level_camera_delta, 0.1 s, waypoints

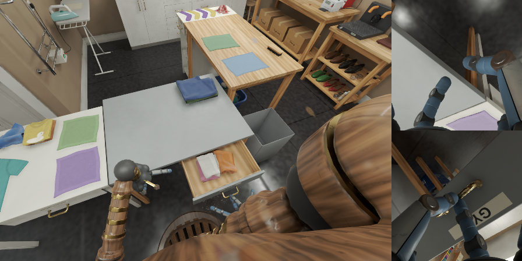R 227 1064 214, -30 50 81, -18 -86 47, 0, tips 0 -10 181, 140 0 163, 1 4 181, -139 0 164. L -279 866 262, -6 98 16, 33 17 -93, 36, tips 0 28 179, 146 0 158, 0 -28 179, -143 0 160. Base. Head -20 56. Camera 1767, 0 83 56, 100 0 0

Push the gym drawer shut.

R489503529500501500500t500511495i500500499m499491496r499500499 L500500500500500499500t500500500i500500500m500499500r496500497 B501500500 E501500
